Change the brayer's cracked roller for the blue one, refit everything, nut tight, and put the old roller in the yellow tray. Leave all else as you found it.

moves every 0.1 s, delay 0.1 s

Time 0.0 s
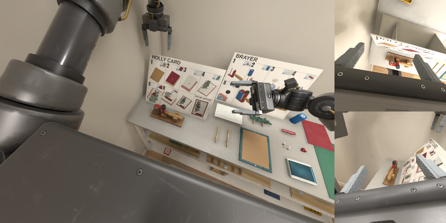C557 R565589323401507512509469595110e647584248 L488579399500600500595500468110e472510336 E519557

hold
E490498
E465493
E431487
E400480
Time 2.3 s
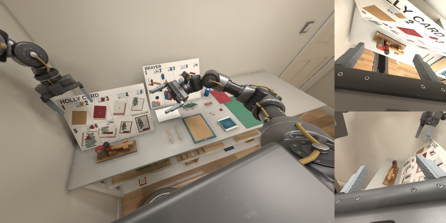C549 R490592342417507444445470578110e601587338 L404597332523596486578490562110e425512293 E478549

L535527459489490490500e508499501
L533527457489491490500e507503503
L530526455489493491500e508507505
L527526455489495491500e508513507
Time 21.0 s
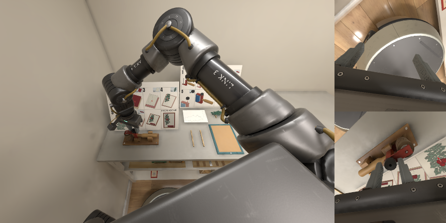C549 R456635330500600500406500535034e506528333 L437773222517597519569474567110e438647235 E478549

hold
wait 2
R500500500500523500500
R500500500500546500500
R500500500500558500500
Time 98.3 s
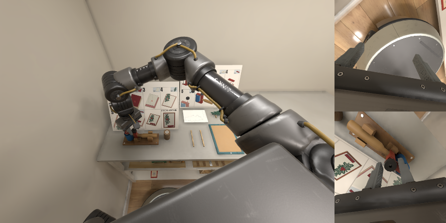C549 R456635330500600500448500415034e511543340 L437773222517597519569474567110e439647235 E478549

R500500500500441500500
R500500500500440500500e496486495
R500499500500441500500
R500499501500440500500e496484494
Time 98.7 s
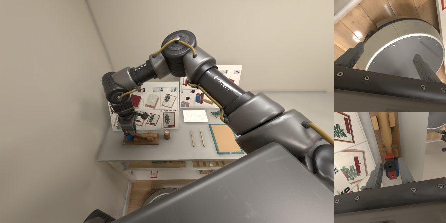C549 R456635330500600500528500404034e510538339 L437773222517597519569474567110e439647235 E478549

R500500500500441500500
R500500500500440500500e496484493
R500500500500440500500
R500499501500440501500
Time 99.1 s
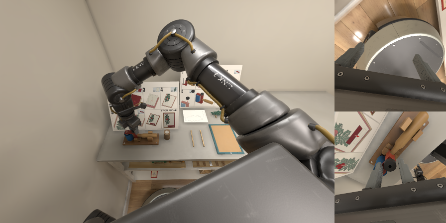C549 R455635330500600500590500456034e508532336 L437773222517597519569474567110e439647235 E478549

R500500500500440500500
R500500500500441500500e497493496
R500500499500440500500e500499500
R500500500500441500500e501501501
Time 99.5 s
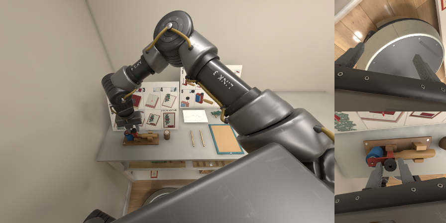C549 R455635330500600500593500537034e507530334 L438774222517597520569474567110e438647235 E478549

R500500500500440500500e500501500
R500499501500441500500
R500499500500441500500e500498499
R500500500500439500500e501501501
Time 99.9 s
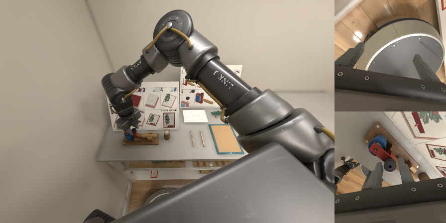C549 R455634330500600500535500594034e507528334 L437773222517597519569474567110e439647235 E478549

R500501499500440500500e501501501
R500500501500441500500e501500501
R500500500500440500500e500499500
R500500500500444500486e501501501
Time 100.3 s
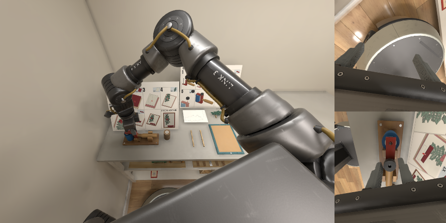C549 R455635330500600500453500588034e507529334 L437773222517597519569474567110e438647235 E478549

R500500500500463500500
R500500500500488500500
R500500500500520500500
R500500500500545500500
